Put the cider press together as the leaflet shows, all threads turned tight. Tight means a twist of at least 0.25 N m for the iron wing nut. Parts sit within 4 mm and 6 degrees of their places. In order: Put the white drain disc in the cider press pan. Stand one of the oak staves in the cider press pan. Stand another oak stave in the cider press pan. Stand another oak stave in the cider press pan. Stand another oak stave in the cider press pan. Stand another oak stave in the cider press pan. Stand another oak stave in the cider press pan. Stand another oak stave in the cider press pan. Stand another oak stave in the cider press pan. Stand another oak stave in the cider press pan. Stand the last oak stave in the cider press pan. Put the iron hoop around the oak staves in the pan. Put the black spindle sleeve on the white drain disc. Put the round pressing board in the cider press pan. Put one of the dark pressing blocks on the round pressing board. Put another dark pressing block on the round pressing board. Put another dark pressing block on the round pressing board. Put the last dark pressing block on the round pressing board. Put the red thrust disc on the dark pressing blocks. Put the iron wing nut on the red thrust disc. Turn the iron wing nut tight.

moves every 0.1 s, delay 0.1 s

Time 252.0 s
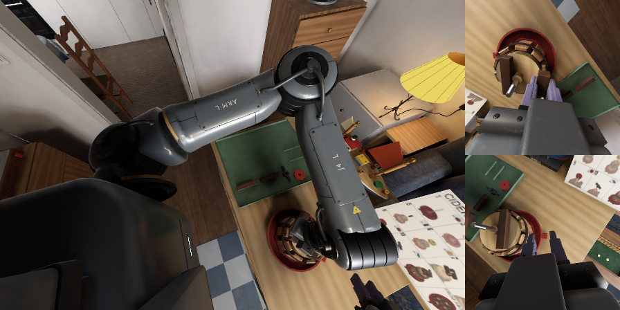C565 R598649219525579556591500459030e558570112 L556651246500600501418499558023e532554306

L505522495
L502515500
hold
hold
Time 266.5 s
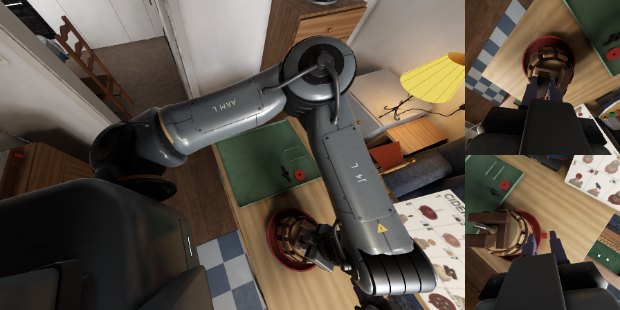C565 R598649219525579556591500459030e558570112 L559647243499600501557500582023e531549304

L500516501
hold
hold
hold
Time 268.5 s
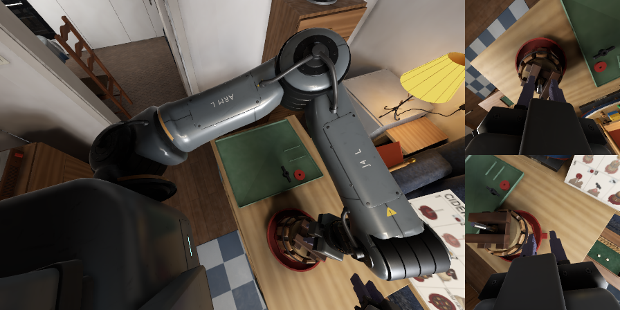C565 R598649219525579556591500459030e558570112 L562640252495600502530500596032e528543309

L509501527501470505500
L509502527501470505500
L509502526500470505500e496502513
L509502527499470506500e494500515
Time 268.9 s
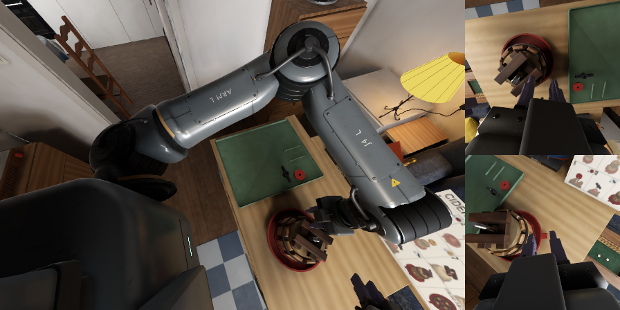C565 R598649219525579556591500459030e558570112 L566641264487599498484500599032e526545315

L509503528499470505500e494507519
L508506527498470505500e493513523
L509507527497470504500
L509508527497470504500
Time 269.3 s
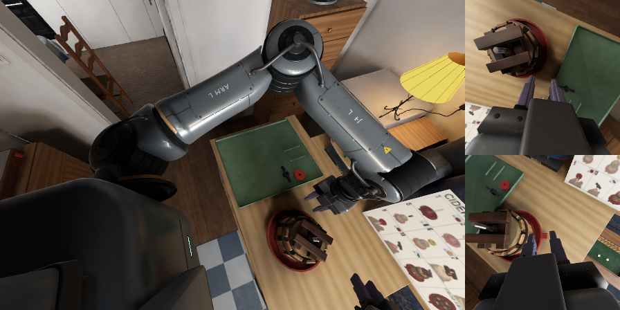C565 R598649219525579556591500459030e558570112 L570643276483598487441500581032e523549324

L509510526497471504500
L509512526496471504500
L509514527495470503500
L508515527495470502540
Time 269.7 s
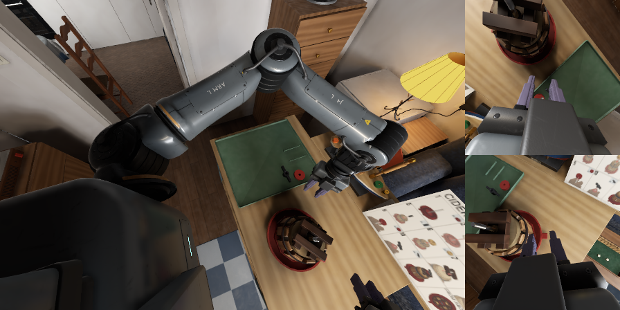C565 R598649219525579556591500459030e558570112 L573648288486595474412500547032e518558335

L508517527495470502540
L509519527495470501540
L509520527495470500540
L509520527495470500531e478519522
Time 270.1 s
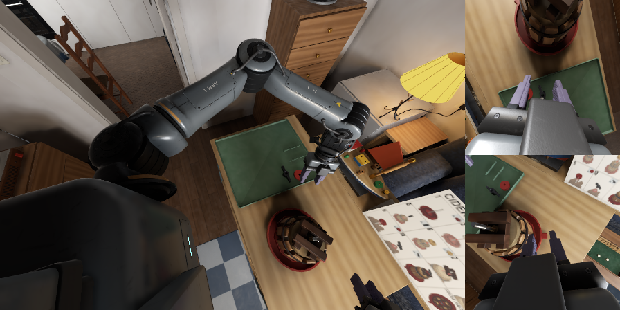C565 R598649219525579556591500459030e558570112 L577656300499593463400500503062e509568346

L509520527495470499500
L509519527495470498500
L508520527495470498500
L509520526495470498500
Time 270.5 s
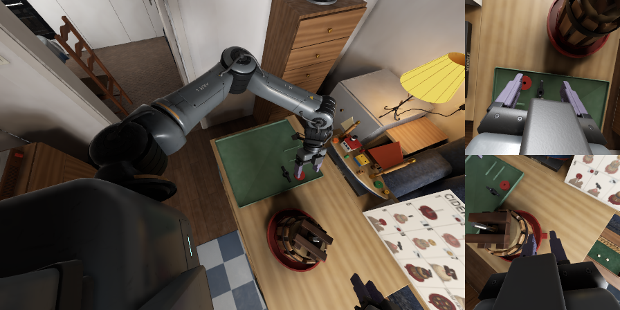C565 R598649219525579556591500459030e558570112 L580664310516590460407500463078e501575352

L510522526495470497500
L510525525496471496500
L511533520497475496500
L512539513498481497500e498522496
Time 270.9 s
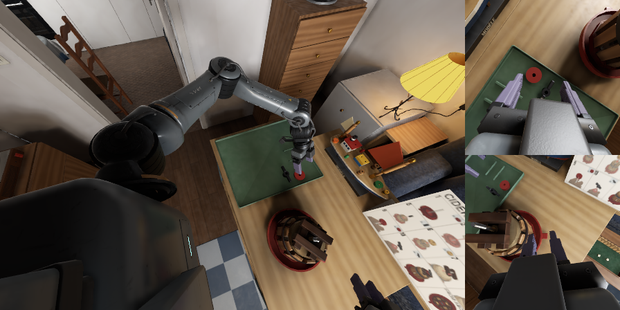C565 R598649219525579556591500459030e558570112 L585677323539586467435500424078e490587357

L510536504499489498500
L508528498
L504516497
L501505499
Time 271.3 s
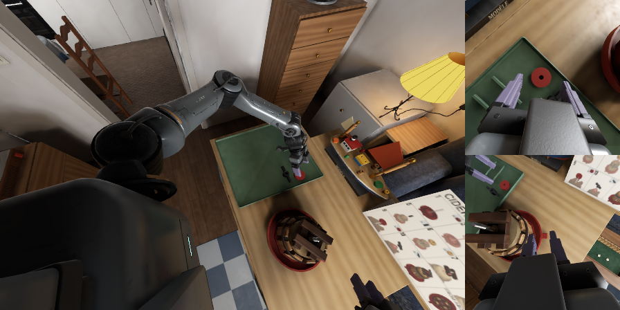C565 R598649219525579556591500459030e558570112 L588689323543585470443500418078e492594354

hold
hold
L503510497500500500492
L505520496
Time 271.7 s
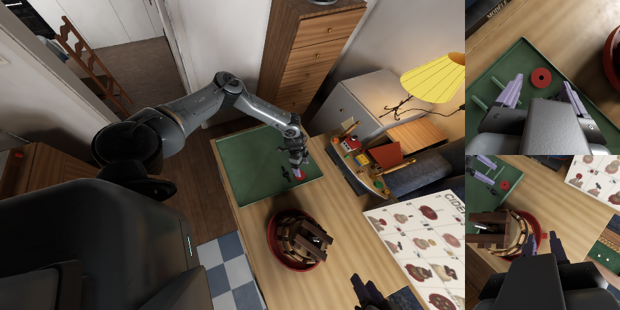C565 R598649219525579556591500459030e558570112 L589690323544585470443500418078e493595353

L506525494
L506526495
L506524495
L504520496500500500460
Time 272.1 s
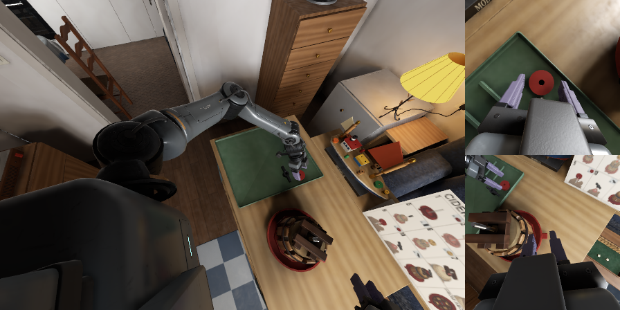C565 R598649219525579556591500459030e558570112 L591701321543585470443500418070e498601347

L502512498500500500460
L500504499500500500460
L501502498500499500490
L501500498500499500490
